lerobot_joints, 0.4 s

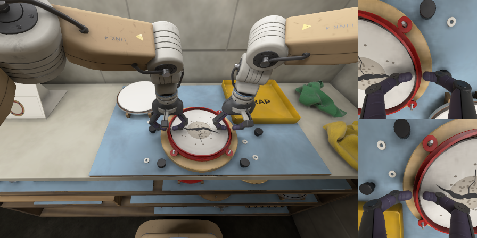R joints 113 15 -118 90 -68 20 74, 433 -176 55, 0 0 -100, -1 100 0, 18, tips 0 -18 130, 0 17 131. L joints 113 -12 -121 68 -63 31 82, 432 32 55, 0 0 -100, 0 100 0, 18, tips 0 18 130, 0 -17 131. Torso joints 419. Base. Head 0 49. Camera 109 -1 485, 66 0 -75, 0 -100 0
{"right_j1.pos": 113.2, "right_j2.pos": 14.9, "right_j3.pos": -117.9, "right_j4.pos": 89.6, "right_j5.pos": -67.6, "right_j6.pos": 19.8, "right_j7.pos": 73.5, "right_grip.pos": 14, "right_thumb_x.pos": 0.0, "right_thumb_y.pos": -17.6, "right_thumb_z.pos": 130.2, "right_index_x.pos": 0.0, "right_index_y.pos": 17.1, "right_index_z.pos": 130.6, "left_j1.pos": 112.8, "left_j2.pos": -12.3, "left_j3.pos": -121.4, "left_j4.pos": 67.8, "left_j5.pos": -63.0, "left_j6.pos": 31.4, "left_j7.pos": 82.5, "left_grip.pos": 14, "left_thumb_x.pos": 0.0, "left_thumb_y.pos": 17.6, "left_thumb_z.pos": 130.1, "left_index_x.pos": 0.0, "left_index_y.pos": -17.0, "left_index_z.pos": 130.9, "t1.pos": 418.6, "forward.pos": 0.0, "left.pos": 0.0, "turn_left.pos": 0.0, "pan.pos": 0.1, "tilt.pos": 48.7}

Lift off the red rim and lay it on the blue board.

{"right_j1.pos": 113.1, "right_j2.pos": 15.1, "right_j3.pos": -117.9, "right_j4.pos": 90.0, "right_j5.pos": -67.5, "right_j6.pos": 19.4, "right_j7.pos": 73.7, "right_grip.pos": 6, "right_thumb_x.pos": 0.0, "right_thumb_y.pos": -12.7, "right_thumb_z.pos": 130.2, "right_index_x.pos": 0.0, "right_index_y.pos": 12.1, "right_index_z.pos": 130.6, "left_j1.pos": 112.6, "left_j2.pos": -12.2, "left_j3.pos": -121.4, "left_j4.pos": 67.9, "left_j5.pos": -62.9, "left_j6.pos": 31.0, "left_j7.pos": 82.5, "left_grip.pos": 7, "left_thumb_x.pos": 0.0, "left_thumb_y.pos": 13.6, "left_thumb_z.pos": 130.1, "left_index_x.pos": 0.0, "left_index_y.pos": -12.0, "left_index_z.pos": 130.9, "t1.pos": 418.6, "forward.pos": 0.0, "left.pos": 0.2, "turn_left.pos": 0.0, "pan.pos": 0.2, "tilt.pos": 48.8}
